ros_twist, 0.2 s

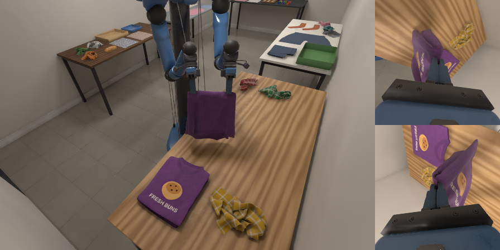R 525 -168 1216, 56 -15 -81, -73 37 -58, 6. L 606 5 1217, 38 -17 -91, 82 -38 42, 4. Base. Camera 1344 -503 1798, -69 24 -68, 37 93 -4

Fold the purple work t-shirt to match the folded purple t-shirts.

right_twist: {linear: {x: 0.000, y: 0.000, z: 0.000}, angular: {x: 0.00, y: 0.00, z: 0.00}}
right_gripper: {position: 0.006}
left_twist: {linear: {x: 0.000, y: 0.000, z: 0.000}, angular: {x: 0.00, y: 0.00, z: 0.00}}
left_gripper: {position: 0.000}
cmd_vel: {linear: {x: -0.009, y: 0.073}, angular: {z: -0.19}}
